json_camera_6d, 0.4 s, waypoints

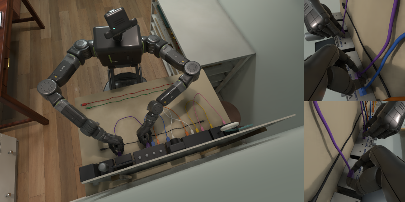R -186 293 914, 20 95 26, 96 -24 16, 5, tips 18 33 124, 15 62 125, 6 45 63, -10 43 56, -22 42 50. L -31 246 946, 26 93 27, 93 -32 20, 9, tips 23 -28 125, 16 -60 125, 6 -44 70, -10 -40 62, -22 -39 56. Base. Camera 997, 6 -43 -90
{"right": {"position": [-0.186, 0.293, 0.914], "rotation": [-0.214, -0.217, 0.953, 0.957, -0.242, 0.160], "gripper": 0.005, "thumb": [0.018, 0.033, 0.124], "index": [0.015, 0.062, 0.125], "middle": [0.006, 0.045, 0.063], "ring": [-0.010, 0.043, 0.056], "little": [-0.022, 0.042, 0.050]}, "left": {"position": [-0.031, 0.246, 0.946], "rotation": [-0.272, -0.201, 0.941, 0.927, -0.316, 0.201], "gripper": 0.009, "thumb": [0.023, -0.028, 0.125], "index": [0.016, -0.060, 0.125], "middle": [0.006, -0.044, 0.070], "ring": [-0.010, -0.040, 0.062], "little": [-0.022, -0.039, 0.056]}, "base": [0.000, 0.000, 0.000]}

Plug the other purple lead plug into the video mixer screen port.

{"right": {"position": [-0.186, 0.299, 0.911], "rotation": [-0.199, -0.220, 0.955, 0.962, -0.228, 0.148], "gripper": 0.000, "thumb": [0.018, 0.062, 0.112], "index": [0.021, 0.034, 0.113], "middle": [0.006, 0.045, 0.064], "ring": [-0.011, 0.043, 0.056], "little": [-0.022, 0.042, 0.051]}, "left": {"position": [-0.031, 0.242, 0.952], "rotation": [-0.246, -0.210, 0.946, 0.943, -0.279, 0.183], "gripper": 0.013, "thumb": [0.022, -0.023, 0.125], "index": [0.016, -0.060, 0.125], "middle": [0.006, -0.043, 0.070], "ring": [-0.010, -0.040, 0.063], "little": [-0.021, -0.039, 0.056]}, "base": [0.000, 0.000, 0.001]}
